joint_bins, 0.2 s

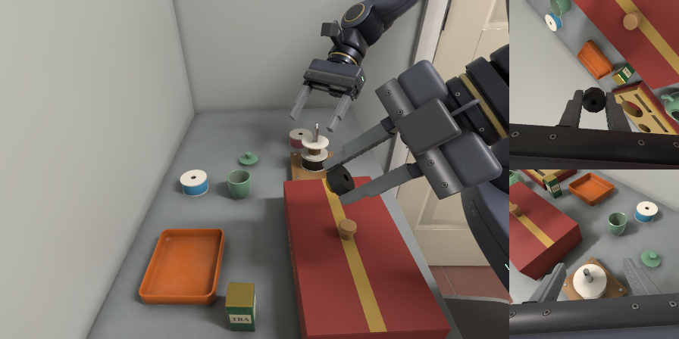R joints 13 16 3 113 46 36 75, 492 -169 125, 45 62 -64, 81 -59 0, 78. L joints -30 2 -8 122 -64 26 108, 475 139 210, 74 -11 -66, -42 69 -58, 30. Torso joints 419. Base. Camera 528 408 415, 13 -80 -58, -99 -11 -6

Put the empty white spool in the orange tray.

137 143 136 135 148 116 97 182 128 128 128 128 128 128 128 0 128 128 128 128
